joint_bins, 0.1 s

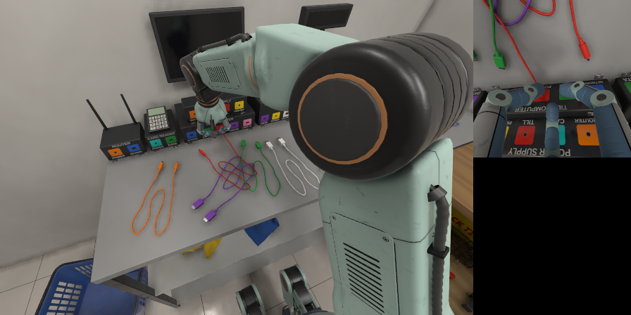R joints -13 13 83 -16 55 -30, 592 76 92, 32 -11 -94, 63 76 13, 24, tips 0 -20 147, 17 10 147, -17 10 146. Torso joints 48. Base. Head -21 47. Camera 90 182 490, 64 -24 -73, -35 -94 0

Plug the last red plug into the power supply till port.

129 131 119 138 138 141 43 128 128 128 128 128 128 128 128 128 128 128 128 128 128 128
